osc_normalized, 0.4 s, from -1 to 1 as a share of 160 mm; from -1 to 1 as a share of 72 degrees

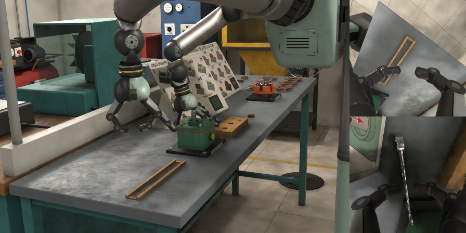R 503 -194 13, -23 -4 -97, -94 -27 23, 18, tips 0 -19 129, 23 102 129, 0 17 130, -23 100 131. L 414 377 179, 1 0 -100, 87 49 1, 24, tips 0 22 129, 23 -102 129, 0 -20 130, -23 -101 131. Base. Camera -187 1353 511, 43 -87 -25, -90 -43 -4

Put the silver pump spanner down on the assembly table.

[0.005, 0.003, -0.006, 0.000, 0.000, 0.000, 0.81, 0.000, 0.022, -0.002, 0.000, 0.000, 0.000, 0.000, -0.027, -0.003, 0.000, 0.000, 0.000, 0.000, 0.000, 0.000, 0.000, 0.000, 0.000, 0.62, 0.000, 0.000, 0.000, 0.000, 0.000, 0.000, 0.000, 0.000, 0.000, 0.000, 0.000, 0.000, 0.000, 0.000, 0.000]
